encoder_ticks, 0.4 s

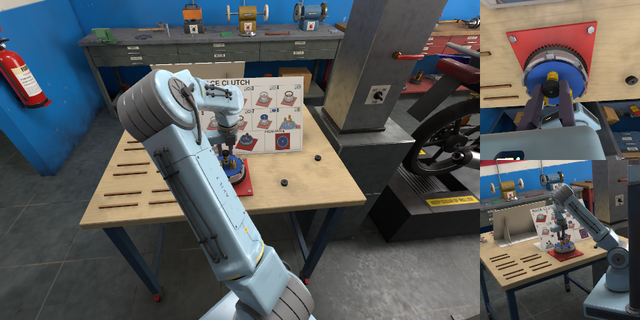R joints -11 39 -59 103 19 71 125, 494 -232 104, 0 0 -100, -46 -89 0, 25. Torso joints 457. Head -40 42. Camera 4 131 611, 57 -48 -67, -64 -76 0
1920,2496,1376,3218,2265,2857,3474,25,457,1591,2525

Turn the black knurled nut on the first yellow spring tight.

1854,2565,1251,3238,2338,2926,3783,15,457,1593,2526
